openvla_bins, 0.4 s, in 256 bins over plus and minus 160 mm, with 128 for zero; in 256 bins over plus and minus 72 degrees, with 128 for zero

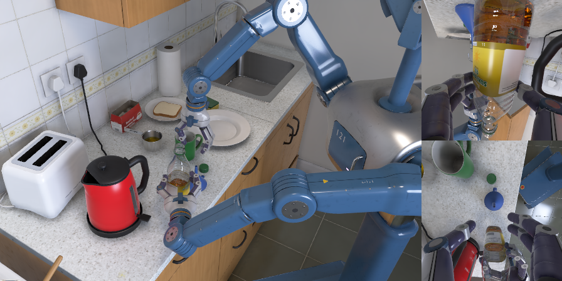R -54 13 1226, -6 78 62, 92 28 -27, 55, tips 0 -37 145, 12 35 146, -12 36 147. L -96 117 1162, -8 -61 79, -100 1 -9, 64, tips 0 45 145, 12 -36 146, -12 -36 147. Camera 942, 4 -79 -61

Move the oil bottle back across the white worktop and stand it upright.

117 103 50 125 135 130 113 128 128 128 128 128 128 128 128 128 128 128 128 128 128 128 100 128 128 128 128 128 128 128 128 128
